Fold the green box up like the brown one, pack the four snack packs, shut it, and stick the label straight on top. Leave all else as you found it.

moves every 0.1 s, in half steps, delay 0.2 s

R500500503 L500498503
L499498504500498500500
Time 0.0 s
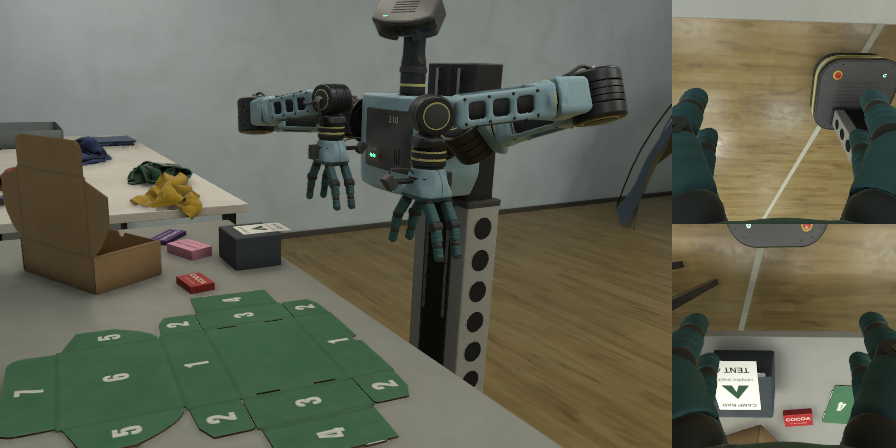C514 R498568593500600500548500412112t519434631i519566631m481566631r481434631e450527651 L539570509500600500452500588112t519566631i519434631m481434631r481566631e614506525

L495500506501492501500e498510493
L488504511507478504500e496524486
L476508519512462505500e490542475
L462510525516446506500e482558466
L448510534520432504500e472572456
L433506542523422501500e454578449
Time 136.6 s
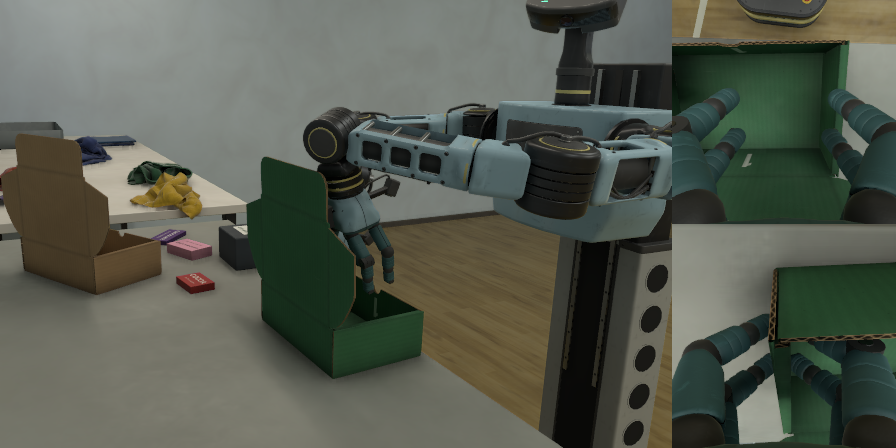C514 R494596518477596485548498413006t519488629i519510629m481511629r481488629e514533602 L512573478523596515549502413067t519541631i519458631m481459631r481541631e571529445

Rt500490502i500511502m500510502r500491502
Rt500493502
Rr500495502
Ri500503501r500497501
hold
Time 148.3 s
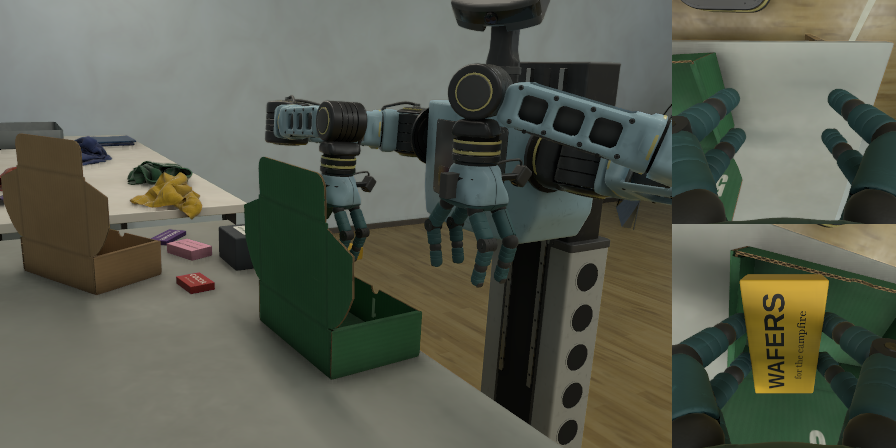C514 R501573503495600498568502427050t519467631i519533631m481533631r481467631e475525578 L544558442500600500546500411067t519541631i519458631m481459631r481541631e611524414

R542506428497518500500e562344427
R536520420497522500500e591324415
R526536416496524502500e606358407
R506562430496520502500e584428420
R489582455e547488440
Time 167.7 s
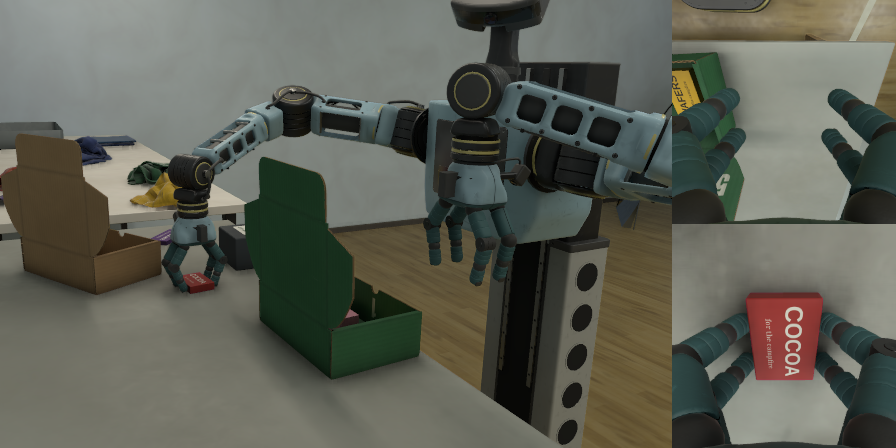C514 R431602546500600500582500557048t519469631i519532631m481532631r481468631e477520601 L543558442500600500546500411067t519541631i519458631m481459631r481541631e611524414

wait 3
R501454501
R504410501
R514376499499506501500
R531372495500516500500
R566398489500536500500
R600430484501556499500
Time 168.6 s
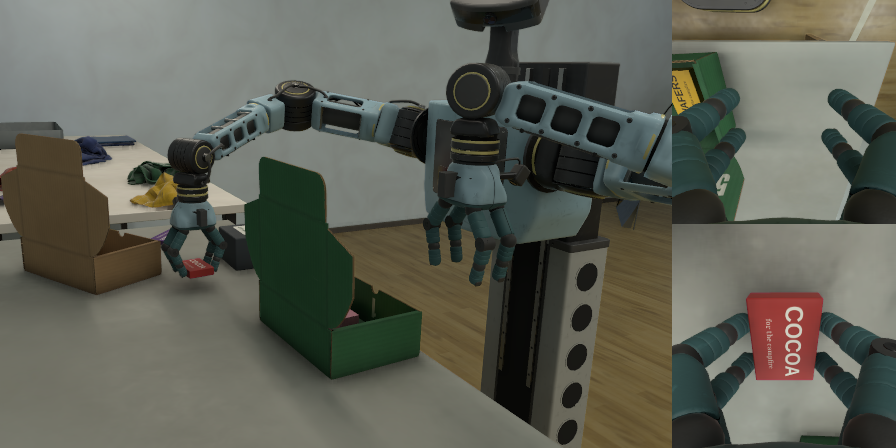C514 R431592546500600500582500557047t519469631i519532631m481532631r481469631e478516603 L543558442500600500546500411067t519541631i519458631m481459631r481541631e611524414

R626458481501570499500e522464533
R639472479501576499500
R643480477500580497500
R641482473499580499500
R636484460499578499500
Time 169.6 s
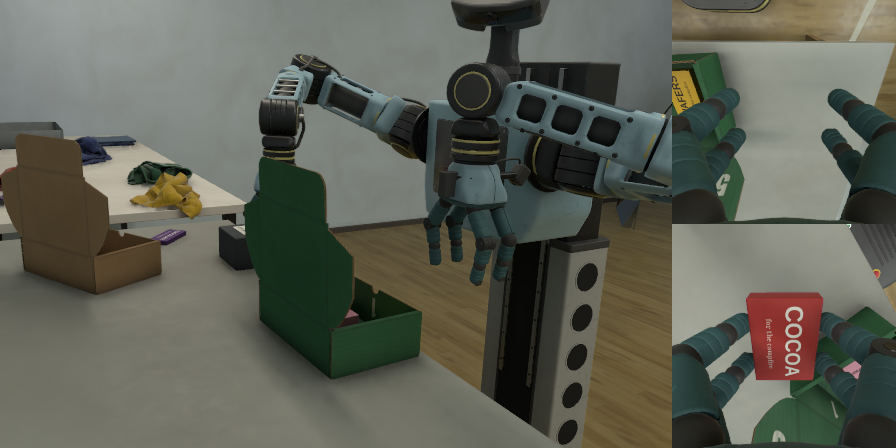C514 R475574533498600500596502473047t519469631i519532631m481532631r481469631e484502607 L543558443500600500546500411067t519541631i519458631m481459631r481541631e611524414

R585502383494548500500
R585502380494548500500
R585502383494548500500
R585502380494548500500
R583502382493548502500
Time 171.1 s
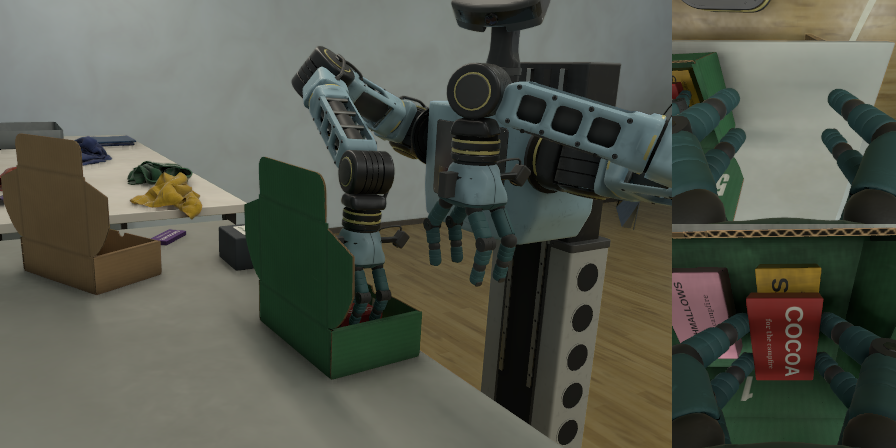C514 R508591479494600498551501414047t519469631i519532631m481532631r481469631e494502547 L543558442500600500546500411067t519541631i519458631m481459631r481541631e611524414

R500502503t500495500i500505500m500505500r500495500
Rt500492500i500507500m500507500r500492500
Rt500494500i500505500m500505500r500494500
hold
Rr500499500
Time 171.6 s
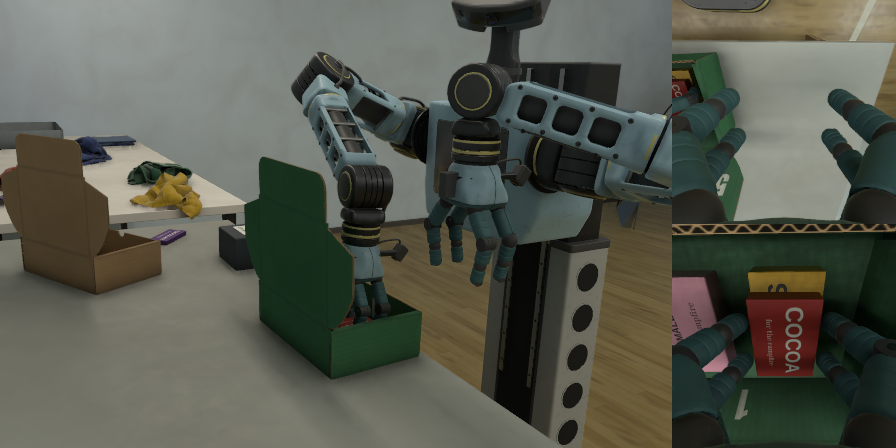C514 R508595479494600497551501414057t519464631i519537631m481537631r481464631e494504546 L543558442500600500546500411067t519541631i519458631m481459631r481541631e611524414

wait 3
R506462505
R509424511t500499500i500501500m500502500r500498500
R512394526500498500500
R504392546500496500500
R482418575500490500500i500501500
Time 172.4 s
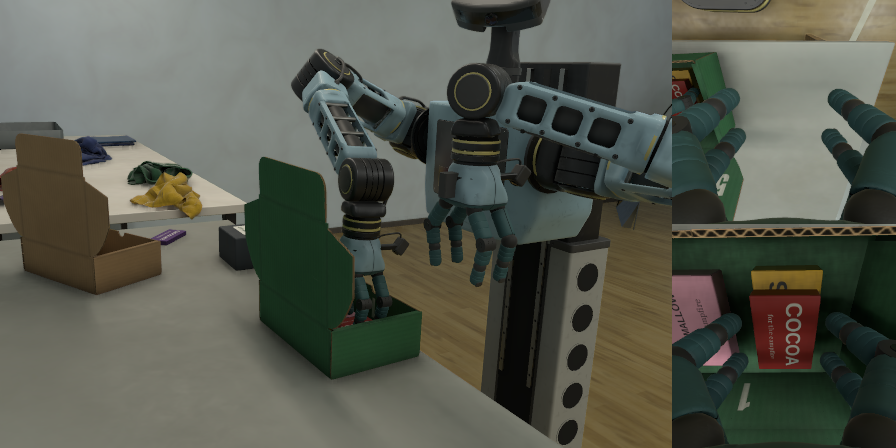C514 R509591479494600497551501414063t519460631i519540631m481540631r481460631e494502547 L543558442500600500546500411067t519541631i519458631m481459631r481541631e611524414

R455450599501486499500
R436474614501484499500e462476616
R427486622503484497500
R425492624503484500500
R425492624503482500500
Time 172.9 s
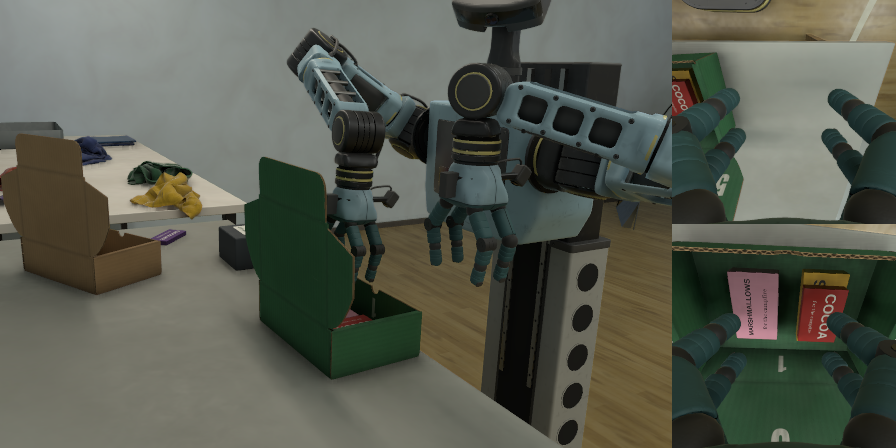C514 R504576493494600496556500417065t519459631i519541631m481541631r481459631e490492565 L543558442500600500546500411067t519541631i519458631m481459631r481541631e611524414

R424494625503482500500
R423494624504482498500
R423494624504482498500
R421494622504482498500
R420496621503480500500e510554624
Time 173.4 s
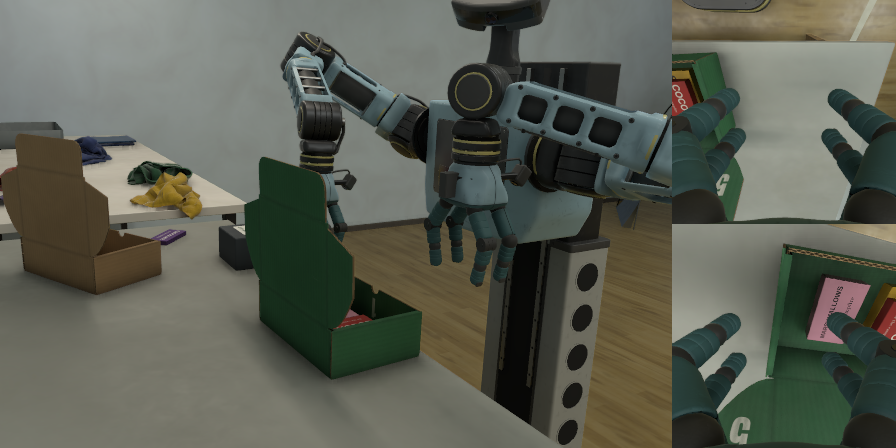C514 R489574517496600496566500425065t519459631i519541631m481541631r481459631e485493592 L543558442500600500546500411067t519541631i519458631m481459631r481541631e611524414

R415498617503480500500e513570618
R411500616504478501500e516578605
R405502614504478501500e521568585
R403504612506476500500e524558572
R402504608506476500500e522556560
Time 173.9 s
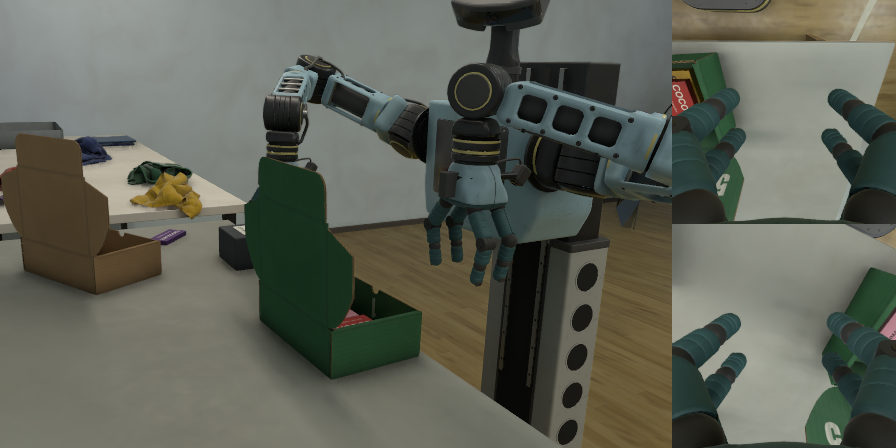C514 R472573540497600496576500435065t519459631i519541631m481541631r481459631e487505617 L543558442500600500546500411067t519541631i519458631m481459631r481541631e611524414

R402506608506476500500e521546548
R402506608503476500500
R402506608503476500500
R402504608503476500500
R402504608504476501500
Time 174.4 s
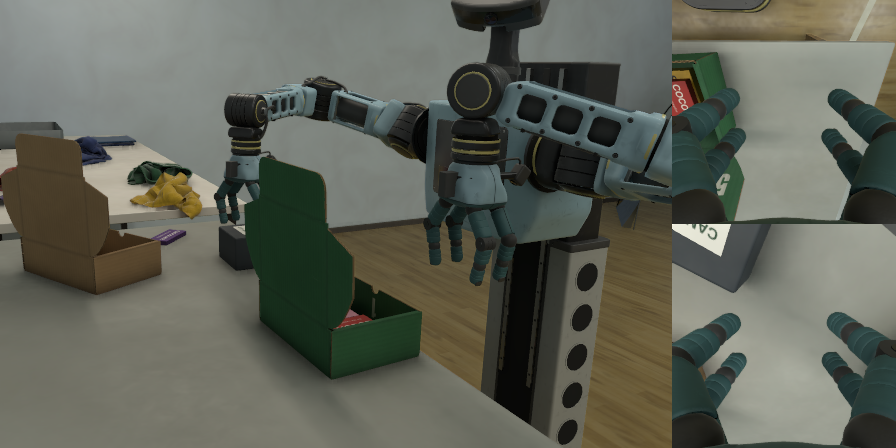C514 R453573562498600497585500448065t519459631i519541631m481541631r481459631e492515630 L543558443500600500546500411067t519541631i519458631m481459631r481541631e611524414

R402504608504476501500
R402502608504476501500
R402502608504474501500
R402502608504474501500e480488471
R407504602504476501500e472488462
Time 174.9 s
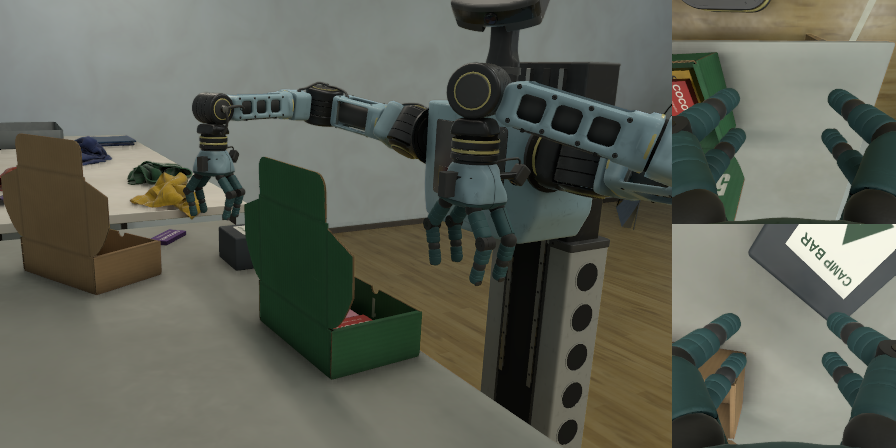C514 R433574583500600498593500463065t519459631i519541631m481541631r481459631e493519632 L543558443500600500546500411067t519541631i519458631m481459631r481541631e611524414

R432502574e474492466
R462500543503490503500
hold
hold
R501498501501500501500
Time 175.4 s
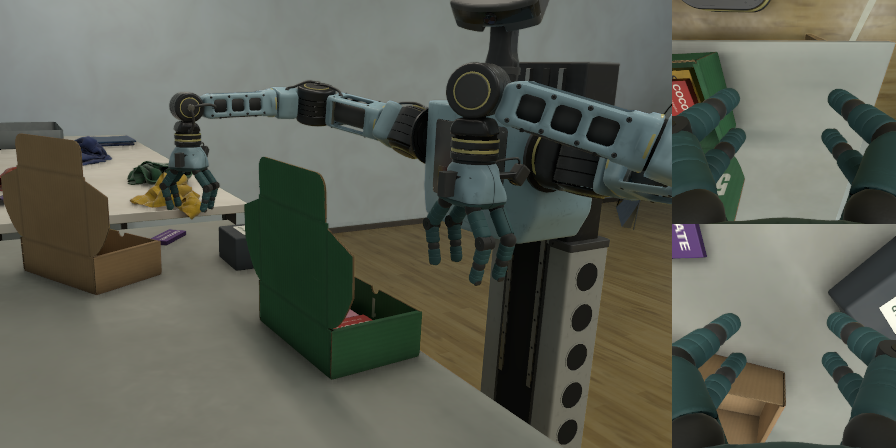C514 R417575600501600499597499476065t519459631i519541631m481541631r481459631e489517626 L543558443500600500546500411067t519541631i519458631m481459631r481541631e611524414

hold
B500497500
B500487500
B501472500
B501458501
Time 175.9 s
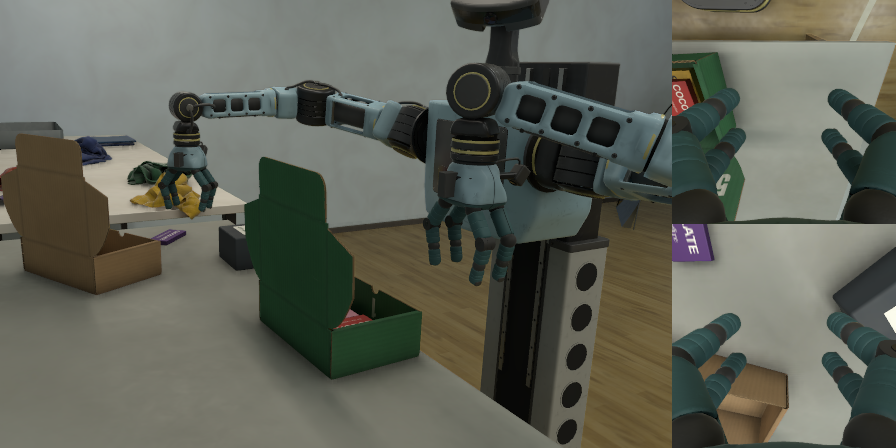C514 R416574601500600500597500477065t519459631i519541631m481541631r481459631e489517626 L543558443500600500546500411067t519541631i519458631m481459631r481541631e611524414

B501449501
B501444501
B502443500
B502447500
B501455500
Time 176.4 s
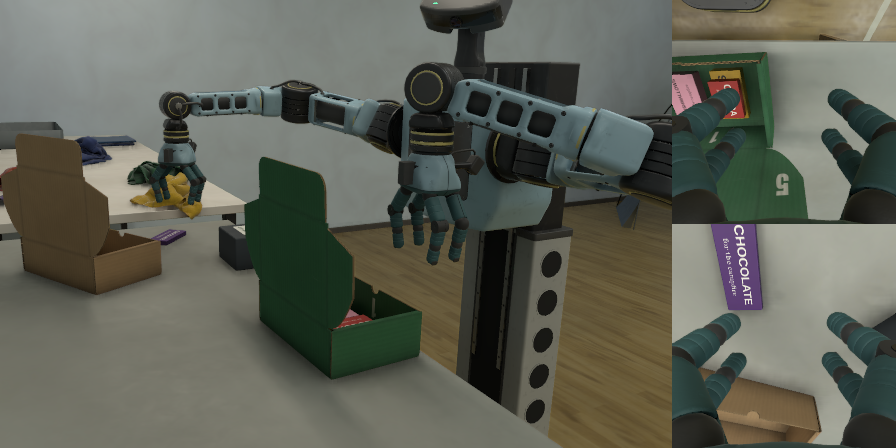C514 R404575623500600500597500477065t519459631i519541631m481541631r481459631e478517645 L531558465500600500546500411067t519541631i519458631m481459631r481541631e601524433

B501466501
B501481501
hold
hold
hold
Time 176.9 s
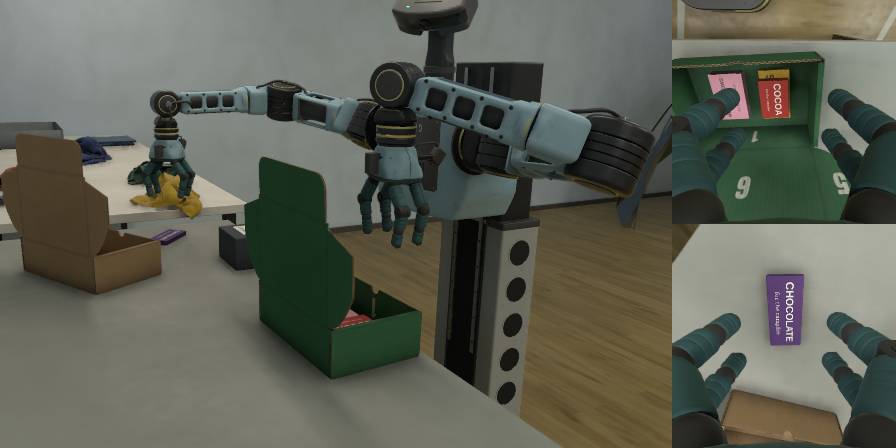C514 R395575639500600500597500477065t519459631i519541631m481541631r481459631e468517664 L522558481500600500546500411067t519541631i519458631m481459631r481541631e591524452

hold
R499504507
hold
hold
hold
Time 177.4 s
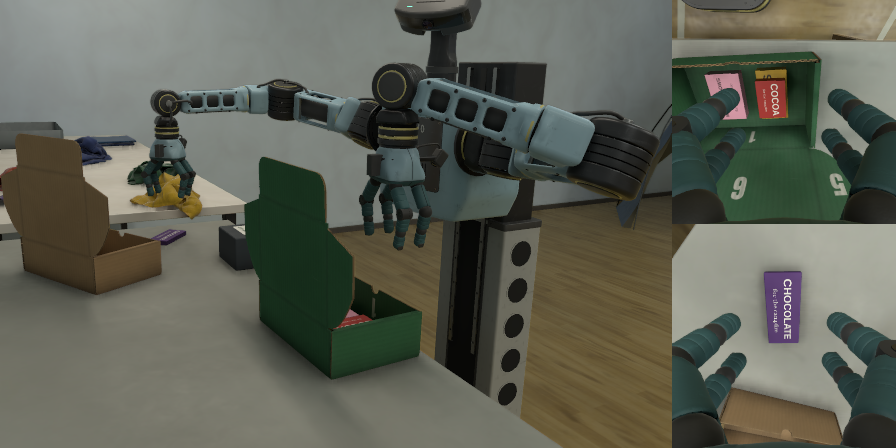C514 R395575638500600500597500477065t519459631i519541631m481541631r481459631e468517663 L523558480500600500546500411067t519541631i519458631m481459631r481541631e591524452

R499540486
R497584476
R497612473
R497614479
R499604489
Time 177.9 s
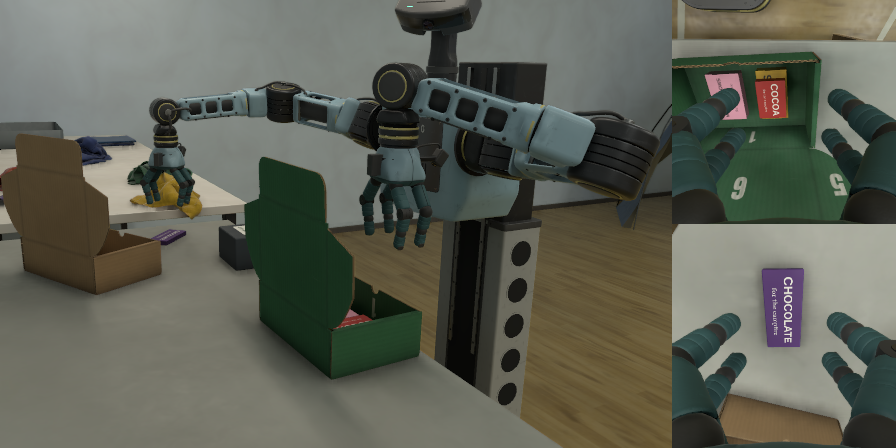C514 R395582635500600500597500478065t519459631i519541631m481541631r481459631e467519662 L523558480500600500546500411067t519541631i519458631m481459631r481541631e591524452

R502592494t500506500i500495500m500495500r500505500
R503562500
R503534500i500495500m500495500r500505500
Rt500505500i500495500m500495500r500505500
Rt500505500i500495500m500495500r500505500
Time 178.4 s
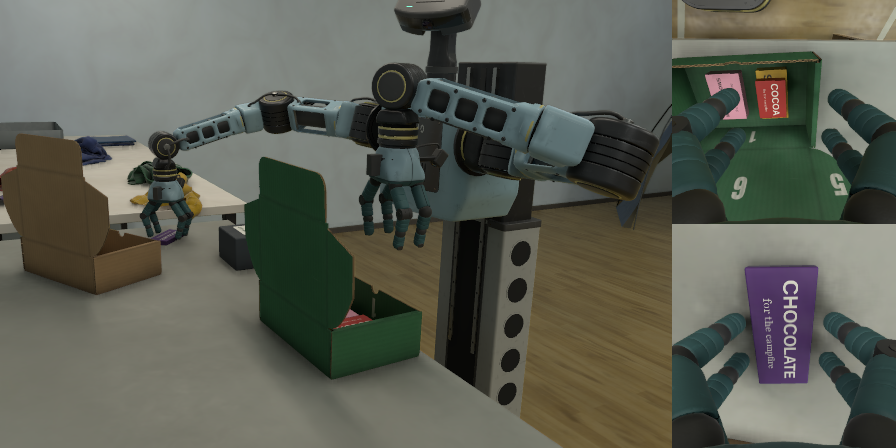C514 R394601633500600500597500477057t519464631i519537631m481538631r481462631e464525659 L523558480500600500546500411067t519541631i519458631m481459631r481541631e591524452

Rt500505500i500495500m500495500r500505500
Rt500505500i500495500m500495500r500505500
Rt500500501i500499500m500495500r500505500
Rt500499500m500500501r500505500
Rt500503499i500495499m500496499r500504499
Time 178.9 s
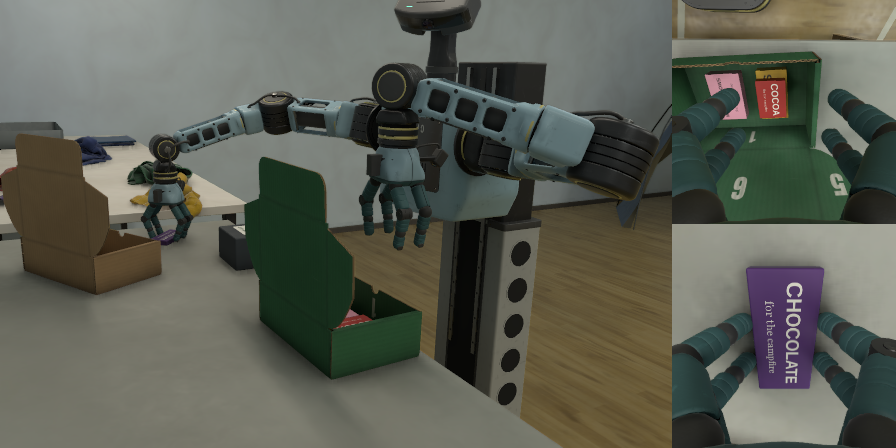C514 R394602633500600500597500477047t519469631i519533631m481532631r481468631e464525659 L523558480500600500546500411067t519541631i519458631m481459631r481541631e591524452

Rt500507498i500490498m500491498r500508498
Rt500506499r500509498
hold
hold
Rm500492499
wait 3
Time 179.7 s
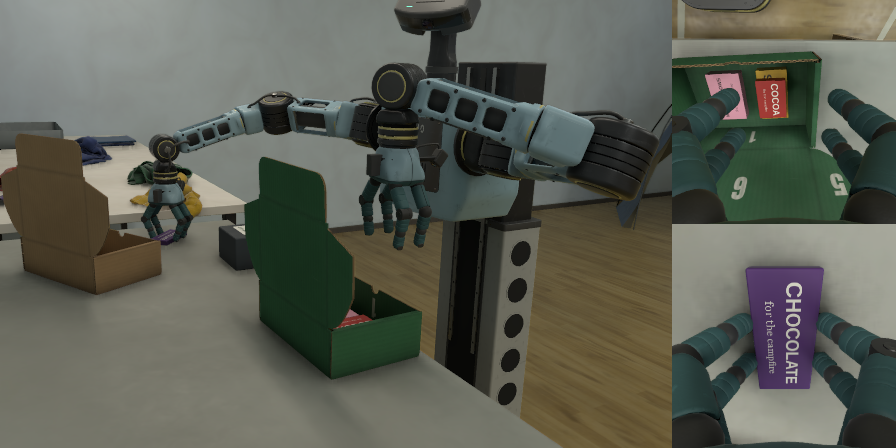C514 R394602633500600500597500477046t519470631i519532631m481531631r481469631e464525659 L523558480500600500546500411067t519541631i519458631m481459631r481541631e591524452

hold
hold
R501496499
R503496497
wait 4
R501458501
R501420501
R503386500
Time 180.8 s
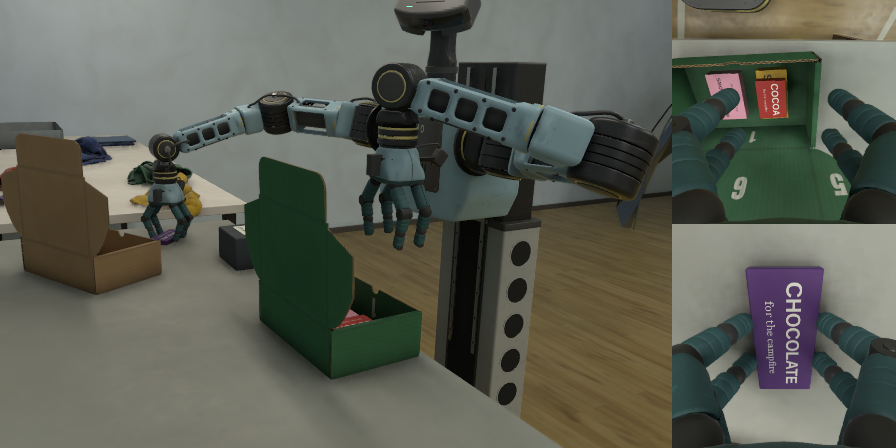C514 R394602633500600500597500477046t519470631i519532631m481531631r481469631e464525659 L523558480500600500546500411067t519541631i519458631m481459631r481541631e591524452

R505378497
R520384480500506500500
R536398460500512500500
R558428434500520500500
R576458415500524500500
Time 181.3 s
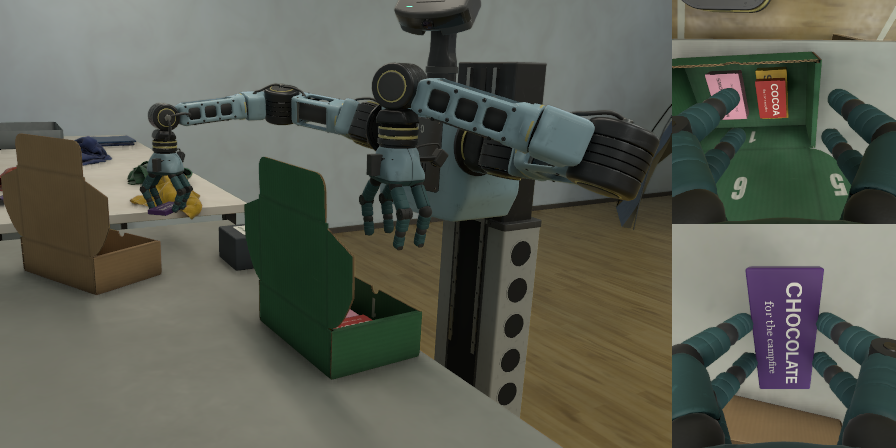C514 R395581631499600500597501476046t519470631i519532631m481532631r481469631e466520661 L523558480500600500546500411067t519541631i519458631m481459631r481541631e591524452

R586480403499528499500
R589490397497530500500
R591494394497532500500
R593496395497532500500
R594496394499532499500e490482481
